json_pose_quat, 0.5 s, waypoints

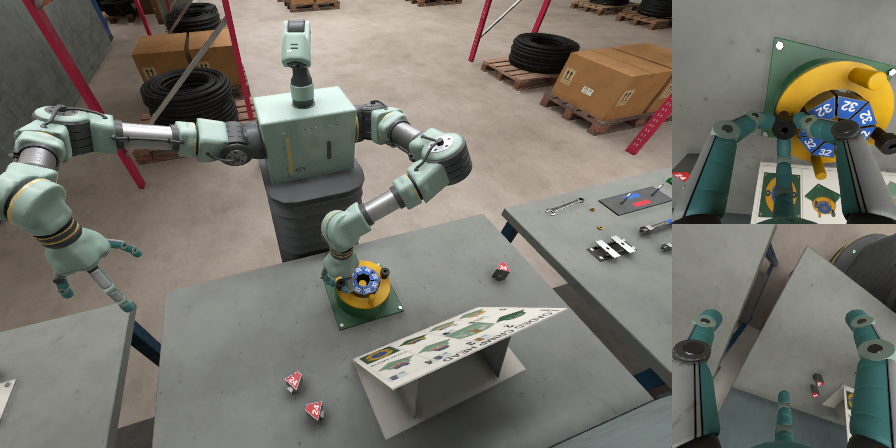R 385 -521 1153, 0 0 -100, 0 100 0, 142, tips 0 -82 147, 71 41 147, -71 41 147. L 414 -13 951, 0 0 -100, -66 75 1, 24, tips 0 20 146, 17 -10 147, -17 -10 146. Base. Camera 860 -168 1702, -65 21 -73, 30 95 0
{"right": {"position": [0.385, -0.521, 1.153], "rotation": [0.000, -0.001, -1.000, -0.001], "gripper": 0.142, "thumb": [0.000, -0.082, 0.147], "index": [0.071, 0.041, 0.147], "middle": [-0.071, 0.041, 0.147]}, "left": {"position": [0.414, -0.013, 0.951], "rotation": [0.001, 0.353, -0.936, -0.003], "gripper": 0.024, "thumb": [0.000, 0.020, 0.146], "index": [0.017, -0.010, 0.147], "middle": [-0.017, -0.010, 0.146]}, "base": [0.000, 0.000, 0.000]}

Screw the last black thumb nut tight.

{"right": {"rotation": [0.000, -0.001, -1.000, 0.000]}, "left": {"position": [0.415, -0.013, 0.952], "rotation": [-0.002, 0.522, -0.853, -0.001], "gripper": 0.034, "thumb": [0.000, 0.025, 0.145], "index": [0.023, -0.013, 0.147], "middle": [-0.021, -0.012, 0.146]}}
